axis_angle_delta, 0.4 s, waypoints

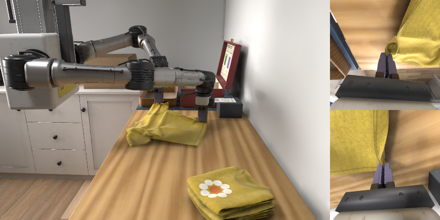R 665 14 42, 0 0 -100, 31 95 0, 4. L 468 135 94, 0 0 -100, -32 -95 0, 3. Base. Camera 496 -1065 427, 0 95 -31, 100 -1 -1

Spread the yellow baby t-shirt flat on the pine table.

right position: 0.2 0.2 -0.2; rotation: -0.04 0.08 -1.00 0.4; gripper: 0.0
left position: 0.2 0.5 -0.5; rotation: 0.07 -0.14 0.99 0.1; gripper: 0.0
base: 0.0 -0.1 0.0
